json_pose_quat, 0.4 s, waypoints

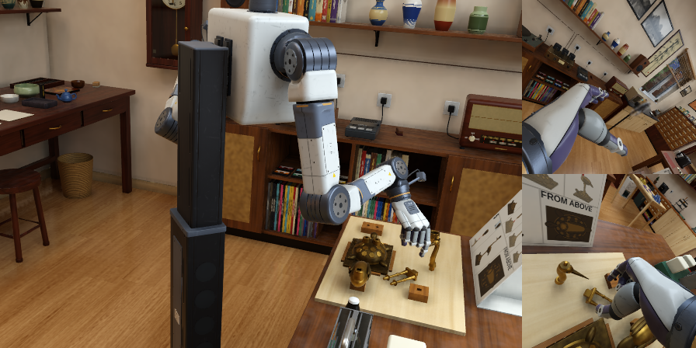R 432 -277 110, 6 1 -100, 5 -100 -1, 35, tips 16 12 125, 16 80 126, 6 44 73, -10 40 65, -22 39 59. L 265 491 533, 79 -59 -14, -60 -80 -4, 96, tips 15 12 123, 21 -106 124, 4 -106 125, -13 -107 122, -28 -104 102. Base. Camera -566 -1277 782, 42 84 -34, 90 -43 6
{"right": {"position": [0.432, -0.277, 0.110], "rotation": [0.003, -0.999, -0.026, -0.028], "gripper": 0.035, "thumb": [0.016, 0.012, 0.125], "index": [0.016, 0.080, 0.126], "middle": [0.006, 0.044, 0.073], "ring": [-0.010, 0.040, 0.065], "little": [-0.022, 0.039, 0.059]}, "left": {"position": [0.265, 0.491, 0.533], "rotation": [0.194, 0.712, -0.252, 0.626], "gripper": 0.096, "thumb": [0.015, 0.012, 0.123], "index": [0.021, -0.106, 0.124], "middle": [0.004, -0.106, 0.125], "ring": [-0.013, -0.107, 0.122], "little": [-0.028, -0.104, 0.102]}, "base": [0.000, 0.000, 0.000]}

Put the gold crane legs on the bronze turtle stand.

{"right": {"position": [0.430, -0.281, 0.097], "rotation": [-0.003, -1.000, -0.022, -0.019], "gripper": 0.039, "thumb": [0.015, 0.010, 0.125], "index": [0.015, 0.083, 0.126], "middle": [0.006, 0.044, 0.075], "little": [-0.021, 0.039, 0.060]}, "left": {"position": [0.266, 0.491, 0.533]}}
